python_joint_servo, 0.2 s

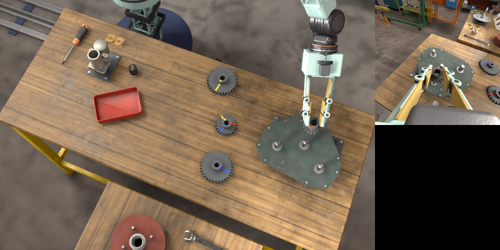R joints 15 57 87 93 -39 -50, 967 -469 143, 25 -71 -65, -94 -33 0, 38. Torso joints 258. Camera 841 -1157 1604, -18 32 -93, 92 39 -5
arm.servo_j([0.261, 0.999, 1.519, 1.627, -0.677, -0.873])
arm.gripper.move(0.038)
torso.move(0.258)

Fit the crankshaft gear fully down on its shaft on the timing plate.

arm.servo_j([0.257, 1.010, 1.513, 1.619, -0.681, -0.861])
arm.gripper.move(0.027)
